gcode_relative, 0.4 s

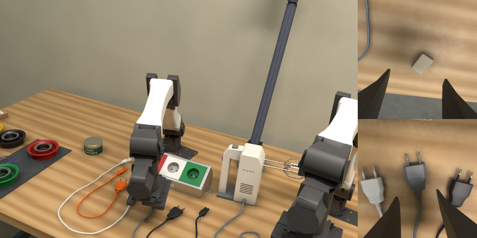R 380 -144 48, -18 -6 -98, -39 92 1, 53. L 400 295 129, 1 0 -100, -7 100 0, 75. Camera 1084 383 746, -75 -48 -45, -56 83 4

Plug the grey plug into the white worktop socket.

T1 G91 G1 X0.1 Y0.6 Z-2.1 A0.0 B0.3 C0.7 S42.0
